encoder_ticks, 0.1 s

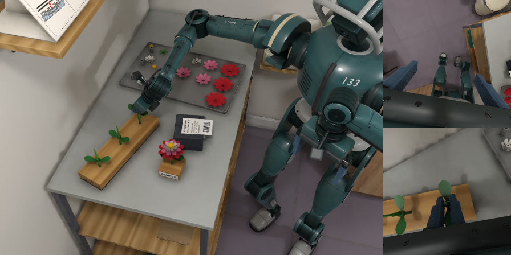R joints 68 73 -82 97 48 -86 -77, 459 -531 125, 14 -54 -83, -96 -27 1, 12. L joints 112 38 -77 104 -66 110 -108, 390 147 400, 0 0 -100, 0 -100 0, 110. Torso joints 422. Base. Camera 997 346 1197, -44 -47 -76, -73 68 0
2827,2878,1118,3149,2599,1073,1177,12,3320,2484,1168,3229,1299,3302,817,110,422,0,0,2048

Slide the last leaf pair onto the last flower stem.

2824,2877,1117,3149,2597,1074,1180,0,3320,2485,1168,3229,1299,3302,817,110,422,0,0,2048
